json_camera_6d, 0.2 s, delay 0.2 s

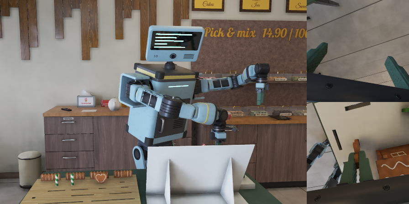R 349 275 1550, 0 99 12, 10 12 -99, 7. L 668 1 1795, -1 99 12, 48 -10 87, 110. Base. Camera 1367, 0 -99 -12
{"right": {"position": [0.349, 0.275, 1.550], "rotation": [0.995, -0.010, 0.098, 0.099, 0.120, -0.988], "gripper": 0.007}, "left": {"position": [0.668, 0.001, 1.795], "rotation": [-0.879, -0.065, 0.472, 0.476, -0.100, 0.874], "gripper": 0.110}, "base": [0.000, 0.000, 0.000]}

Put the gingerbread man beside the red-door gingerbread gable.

{"right": {"position": [0.348, 0.282, 1.551], "rotation": [0.995, -0.011, 0.098, 0.099, 0.120, -0.988], "gripper": 0.008}, "left": {"position": [0.668, 0.001, 1.795], "rotation": [-0.879, -0.065, 0.471, 0.476, -0.101, 0.874], "gripper": 0.110}, "base": [0.000, 0.000, 0.000]}
